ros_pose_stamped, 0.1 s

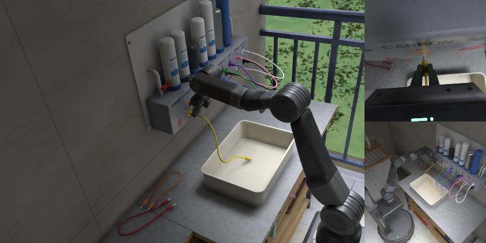R 717 -124 1131, 41 0 -91, -1 -100 0, 12. Base. Camera -32 890 1992, 52 -63 -58, -82 -55 -13
pose: {position: {x: 0.7165, y: -0.1243, z: 1.1307}, orientation: {x: 0.978, y: -0.005, z: 0.210, w: 0.000}}
gripper: {position: 0.0125}
base: {forward: 0.0000, left: 0.0000, turn_left: 0.000}

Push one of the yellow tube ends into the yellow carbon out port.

pose: {position: {x: 0.7241, y: -0.1239, z: 1.1313}, orientation: {x: 0.977, y: -0.006, z: 0.213, w: 0.001}}
gripper: {position: 0.0005}
base: {forward: 0.0001, left: -0.0002, turn_left: 0.000}
